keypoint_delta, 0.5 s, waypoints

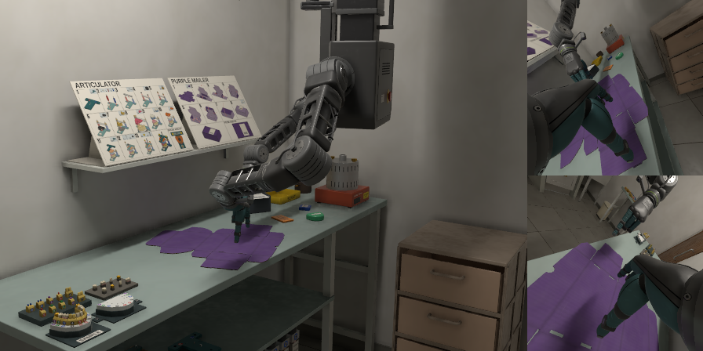R -71 550 2061, -16 99 6, -28 1 -96, 72, tips 15 -12 123, 15 105 124, 6 44 74, -10 40 66. L -67 553 1811, 3 99 14, -27 14 -95, 72, tips 15 12 123, 16 -106 124, 6 -44 75, -10 -40 66. Base. Camera 671, 0 20 98, 100 0 0

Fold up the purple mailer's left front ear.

R499500500498499495501499503t500500500i500500501m500501500r500500500 L499500500500499499500499499t500500500i500500500m500500501r500500500 B487441526
